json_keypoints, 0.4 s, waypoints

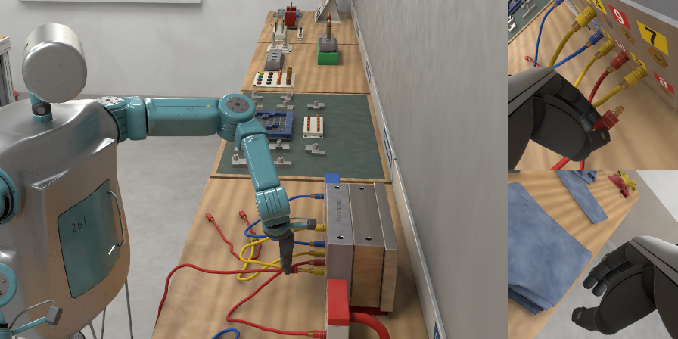R 273 -505 238, 0 0 -100, 34 -94 0, 27, tips 15 26 124, 21 68 125, 4 68 125. L 472 285 111, 12 -13 -98, 23 -96 15, 9, tips 16 -36 122, 17 -62 125, 4 -59 124. Base. Camera 859 -1085 981, -30 87 -40, 95 33 0
{"right": {"points": [274.0, -505.1, 357.9, 265.4, -482.7, 237.9, 281.6, -527.3, 237.8], "thumb": [14.9, 25.7, 124.4], "index": [20.9, 67.7, 125.3], "middle": [4.0, 68.4, 125.0]}, "left": {"points": [457.4, 300.3, 228.6, 475.6, 271.1, 112.7, 469.1, 299.1, 108.3], "thumb": [15.8, -36.3, 122.3], "index": [16.6, -62.2, 124.7], "middle": [4.2, -58.6, 123.8]}, "base": [0.0, 0.0, 0.000]}

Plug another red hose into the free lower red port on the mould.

{"right": {"points": [273.0, -504.7, 357.2, 264.4, -482.4, 237.2, 280.5, -526.9, 237.1]}, "left": {"points": [462.9, 301.8, 198.7, 480.5, 277.5, 82.1, 475.5, 296.6, 79.0], "thumb": [18.9, -69.3, 105.3], "index": [20.3, -36.9, 113.2], "middle": [4.8, -49.1, 119.3]}}
